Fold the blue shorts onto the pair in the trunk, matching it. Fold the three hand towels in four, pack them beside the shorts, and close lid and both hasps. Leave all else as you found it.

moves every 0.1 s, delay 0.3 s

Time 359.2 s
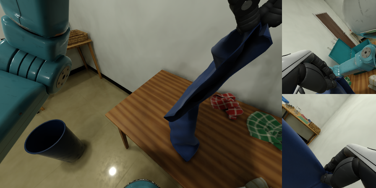C545 R596530359480594528448465578000t515537624i521549625m504550625e616548285 L528501281542591494410542514000t514461625i521446625m505446625e446525298 E494546

R500500500 L500500500
hold
hold
R496505504 L495504503500501501500e491501501
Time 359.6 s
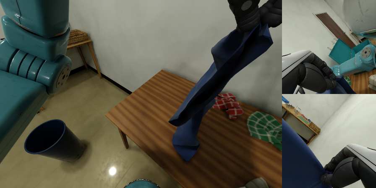C545 R596530359480594528448466578000t515537624i521549625m504550625e616548284 L528501281542591494410542513000t514461625i521446625m505446625e446525298 E494546

R491510509 L490509508500502502500e482500501
R484517514 L485515513501502502500e475502501
R481519516501500500500 L482518516501503503500e471502500
R479522517 L481520517501503503500e467500498
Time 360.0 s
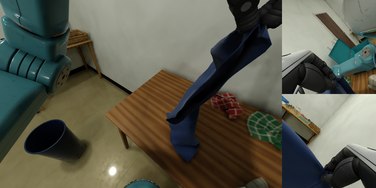C545 R596530359480594528448465578000t515537624i521549625m504550625e616548284 L528501281541591494410542514000t514461625i521446625m505446625e445525298 E494546

R480522518501501500500 L480520517500503503500e469500497
R479522518 L480521516500504504500e478507498
R480522518 L480521517501504504500e485511499
R480522518501500501500 L481521517501503504500
